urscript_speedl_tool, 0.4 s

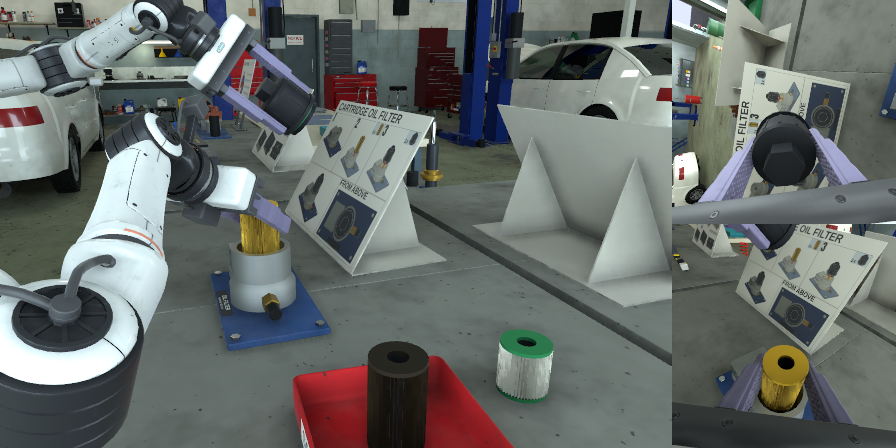R -110 231 748, 36 55 75, 90 0 -43, 55. L -82 83 940, 75 62 23, -45 73 -51, 75. Camera 361, 0 30 95, 100 1 0

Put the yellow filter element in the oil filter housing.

speedl(in_tool([-0.034, -0.001, 0.021, 0.00, 0.00, 0.00]), a=5) # right
rq_move(72) # right
speedl(in_tool([0.000, 0.000, 0.000, 0.00, 0.00, 0.00]), a=5) # left
rq_move(124) # left
